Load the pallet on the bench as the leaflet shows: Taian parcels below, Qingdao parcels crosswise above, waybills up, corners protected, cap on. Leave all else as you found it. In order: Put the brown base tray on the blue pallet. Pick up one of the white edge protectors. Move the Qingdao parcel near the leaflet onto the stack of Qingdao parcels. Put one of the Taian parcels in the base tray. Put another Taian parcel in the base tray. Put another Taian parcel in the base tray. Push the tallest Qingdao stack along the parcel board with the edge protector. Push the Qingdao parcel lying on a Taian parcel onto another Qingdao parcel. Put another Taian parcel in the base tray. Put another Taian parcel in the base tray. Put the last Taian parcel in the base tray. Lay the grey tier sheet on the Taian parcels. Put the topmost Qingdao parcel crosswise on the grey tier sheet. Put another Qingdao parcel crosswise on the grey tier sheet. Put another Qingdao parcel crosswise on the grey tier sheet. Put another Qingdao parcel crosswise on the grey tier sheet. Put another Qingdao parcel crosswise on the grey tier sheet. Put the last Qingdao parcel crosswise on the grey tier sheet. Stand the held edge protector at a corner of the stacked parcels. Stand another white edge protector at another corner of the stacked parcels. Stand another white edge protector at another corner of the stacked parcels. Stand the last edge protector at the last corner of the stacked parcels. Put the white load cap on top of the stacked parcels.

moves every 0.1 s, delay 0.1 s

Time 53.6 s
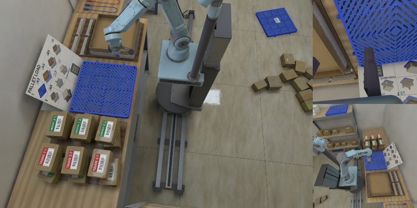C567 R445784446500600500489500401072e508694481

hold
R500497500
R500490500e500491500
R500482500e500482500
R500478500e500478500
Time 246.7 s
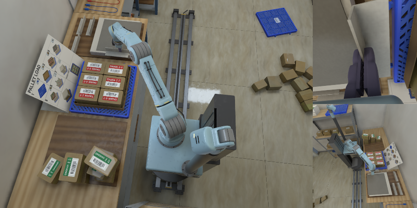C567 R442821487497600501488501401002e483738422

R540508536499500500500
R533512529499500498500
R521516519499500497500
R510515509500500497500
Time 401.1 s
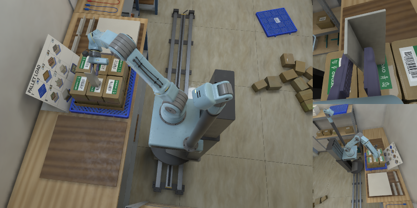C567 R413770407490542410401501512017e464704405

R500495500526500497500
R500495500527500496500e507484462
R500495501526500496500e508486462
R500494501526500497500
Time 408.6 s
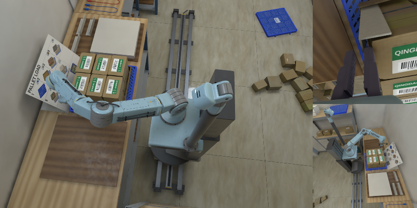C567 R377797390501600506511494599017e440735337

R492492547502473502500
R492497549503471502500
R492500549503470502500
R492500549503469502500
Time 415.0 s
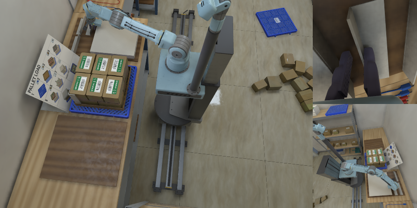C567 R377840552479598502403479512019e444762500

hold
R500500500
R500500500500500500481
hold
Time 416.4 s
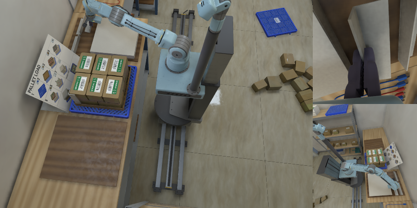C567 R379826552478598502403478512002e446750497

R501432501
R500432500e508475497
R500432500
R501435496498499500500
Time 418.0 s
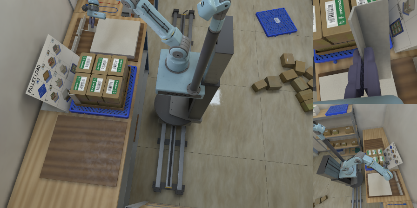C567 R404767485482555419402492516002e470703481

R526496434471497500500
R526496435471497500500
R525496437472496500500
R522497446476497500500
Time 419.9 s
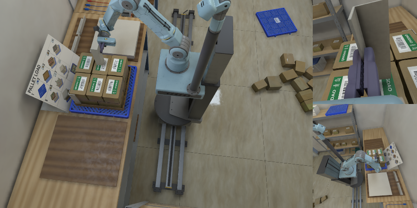C567 R420770445488499401401501512002e469703478

R501506500
R500503500500500500511
R500501500
hold
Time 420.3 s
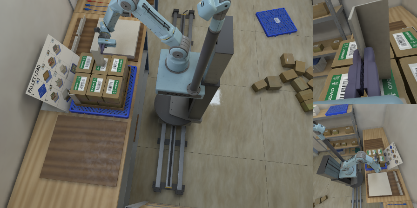C567 R420772445488499401401501512011e468705479

hold
R500500500502500500500
R497499500508500499500
R495498499514500499500
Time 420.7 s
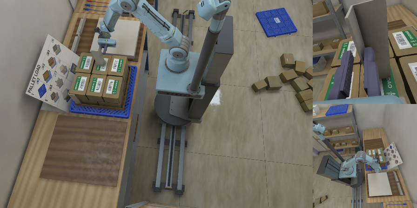C567 R419772445488504401401501512017e468703477

R496497498520500498500
R498496498524500497500
R500495498526500497500
R500496499526500497500
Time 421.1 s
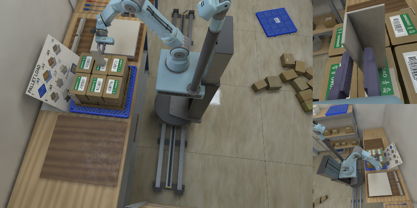C567 R418771444489533406401501512017e474697468

R499496500526501497500
R500495500526500497500
R500494500526500497500
R500495501527500496500
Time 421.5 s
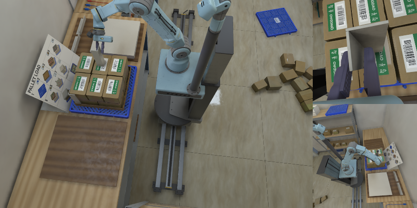C567 R418769444492567426401501512017e484690457

R500495501527500496500
R500494501526500497500
R500493502526501497500
R500493502526501497500e509499475
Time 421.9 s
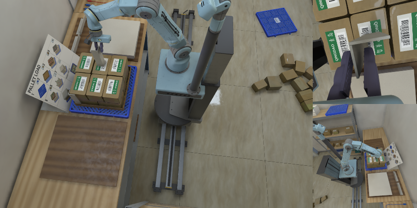C567 R418766445496590458401501512017e491686448

R500493502527500497500
R501493501525500497500
R503495501518500498500
R504497500509500498500
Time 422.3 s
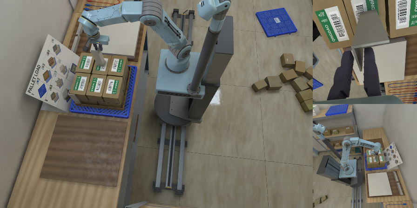C567 R418763446499600494401500512017e495686438

R504499500504500499500
R503500500502500500483
hold
hold
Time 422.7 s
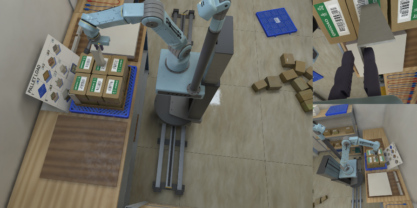C567 R420763446500600500401500512013e497686436

hold
hold
hold
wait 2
R498493503500492500500
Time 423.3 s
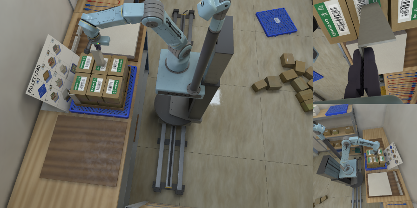C567 R420763446500600500401500512002e497686436

R496487505500484500500
R494489508500477500500
R493496509500471500500
R492499509500468500500
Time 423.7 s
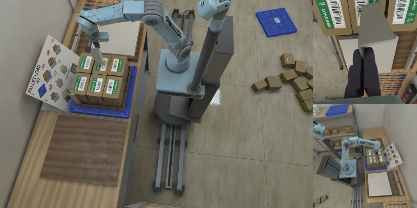C567 R418759448500600500400500491002e496686439

R492499509500469500500
R493500509500469500500
R492500510500469500500
R493499510500469500500
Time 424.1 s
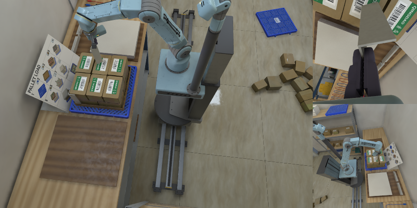C567 R415759452500600500416500446002e493686443

R492499510500468500500
R492499509500469500500
R493499509500469500500
R493499509500469500500
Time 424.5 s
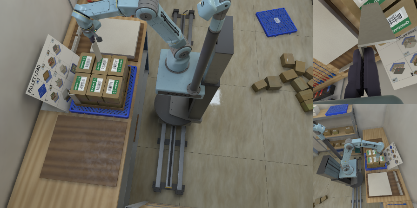C567 R412758456501600500450500413002e490687447

R493500510500468500500
R492500510500468500500
R492499510500469501500
R493499510500469501500
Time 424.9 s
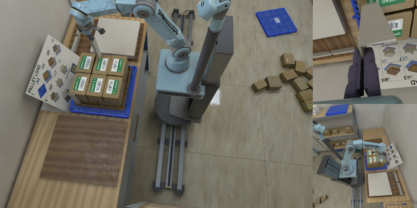C567 R408758460501600500496500400002e487688452

R493499510500469500500
R493499509500468500500
R492500509500468500500
R493500510500469500500
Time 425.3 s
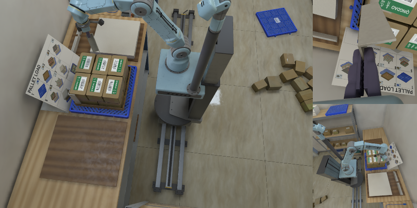C567 R405757464501600500542500409002e484689456

R492499510500469500500
R492499510500469500500e493505507
R492500509500469500500
R491502509500470500500
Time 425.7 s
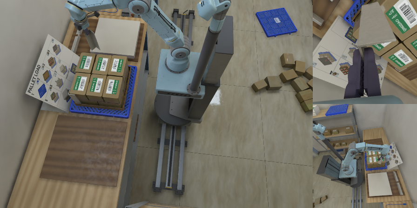C567 R402757469501600500579499439002e481691460

R488504510500472500500
R480514509499475499500
R471524507499479497500
R465533506499488496500
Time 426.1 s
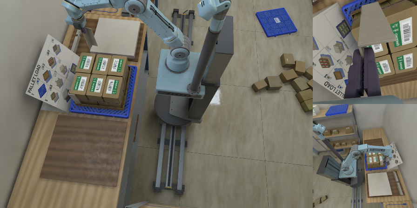C567 R396760473501600500597499477002e475696464

R462538503499497496500
R462541498499500496500
R466542491500500495500
R477537481500500496500
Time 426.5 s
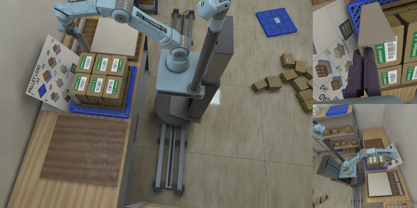C567 R380776474508600498599492488002e456715467

R488530474500500497500
R496515481
R499504494
hold
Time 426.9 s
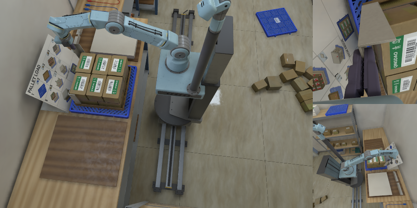C567 R373789465513599499598487488002e447729463

hold
R503502496
R506504493
R507505492
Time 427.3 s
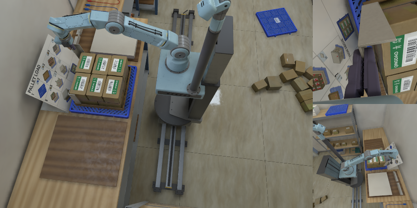C567 R374789464513599498598487488002e448727462

R505504494500499499500
R503503497
R501503498
R501505499
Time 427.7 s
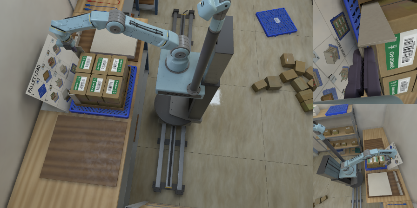C567 R376791462514599499598486489002e449726461

R501509500
R500512501
R500512501
R500507500
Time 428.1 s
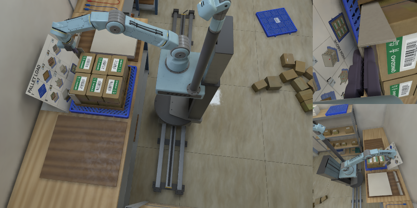C567 R376795462514599499598486489002e448727461

hold
hold
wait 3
R500499501
hold
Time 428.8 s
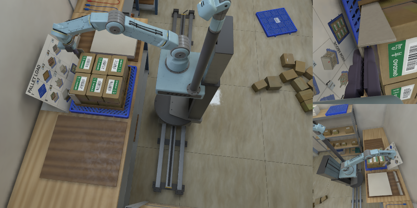C567 R376796462514599499598486489002e448727461

hold
hold
R500507500500500501500
R501514500
R503514500500500502500
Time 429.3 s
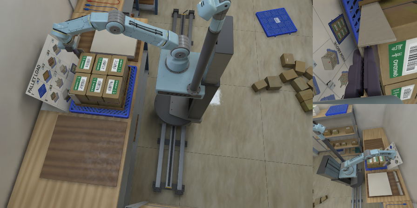C567 R376797462513599499598487489002e448727462

R504509500500500504500
R504506500500501504500
R503505500500500503500
R502504499
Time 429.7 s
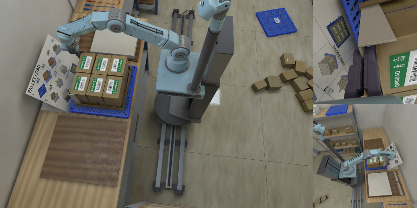C567 R377802462509600499599491488002e450724462

R502502500500500501510
R501501500501500501507
R500500500
R500500500500500500500
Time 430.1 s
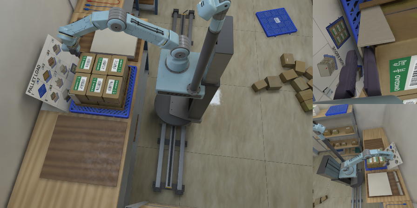C567 R378803462507600499599493488013e451723462

hold
R500500500
hold
hold
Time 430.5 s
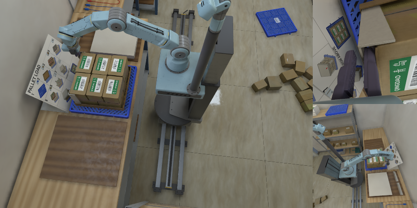C567 R378803462507600499599493488013e451723462

hold
R501487500
R501475501500502500509
R500474506499511499500
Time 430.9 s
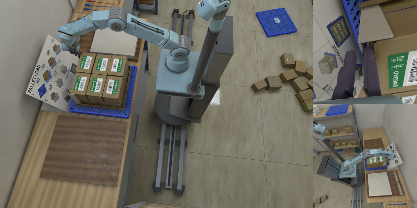C567 R378799462507600499599493488013e451722462

R496483512499521498500
R491493520498532497500
R489498524497540497500
R488500526497543497500
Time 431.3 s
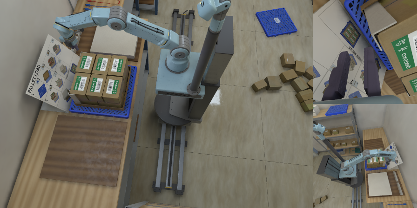C567 R376793469509599494587489453022e451722464

R488500527497544497500
R488500526497544497500
R487500527496545498500
R487500526496545499500e495513513
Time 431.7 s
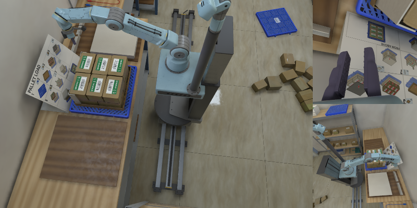C567 R370793480506599484538483409022e447730470

R488500526496544499500e497511511
R488500526496544500500
R487501527496545501500
R487499528496545502500
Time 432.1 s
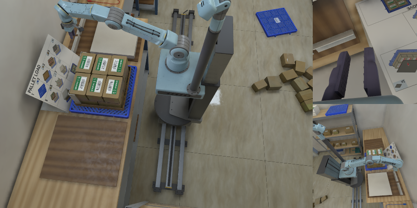C567 R365793492493597478473477406022e445735476

R486499528496544503500
R485500529497544503500
R484501529497544503500
R485501526498539503500
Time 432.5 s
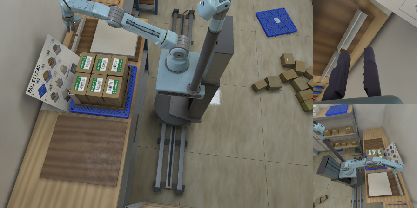C567 R359793504476596484422471444022e445736480

R487503523499533503500
R488508520499529503500
R489516519499528503500
R491531517499524502500
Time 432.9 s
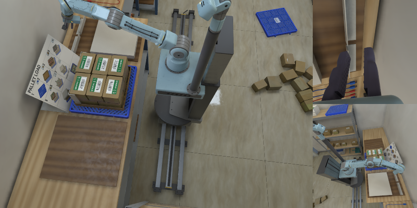C567 R353795514467594496406467488022e444742481

R493545513499519502500
R495555508500511501500
R499556503500504501500
R501552500
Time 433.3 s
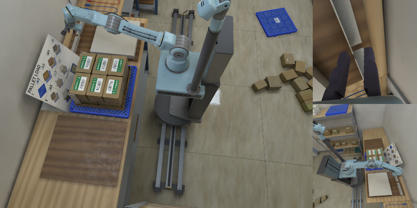C567 R350816519465594504407465511022e441752481

R500542500500500500500
R500524500
hold
hold
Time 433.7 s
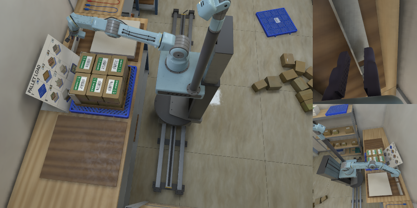C567 R350831519465594504407465511022e439761482

hold
R501513499500500498500
R502523498500500496500
R504524498500500495500
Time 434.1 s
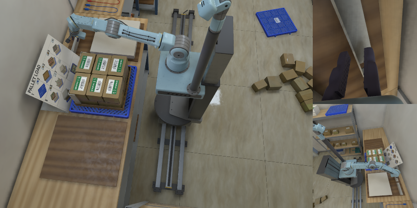C567 R351834519467594503406467511022e439762482

R507517499
R509509499499500499500
R510504498e499489490
R507501499500500499500e500492492
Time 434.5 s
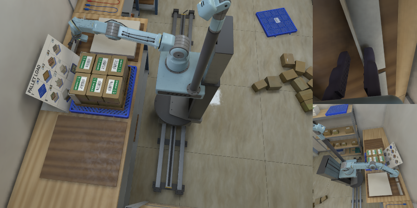C567 R354840518470595503405470512022e438766482

R503500499
R501500501
hold
hold
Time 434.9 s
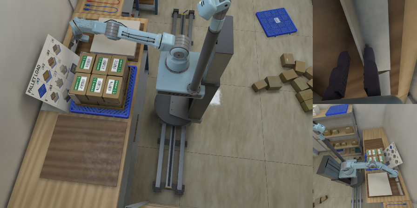C567 R355840518471596503405471512022e438764480

R500500500500500500478
hold
hold
hold
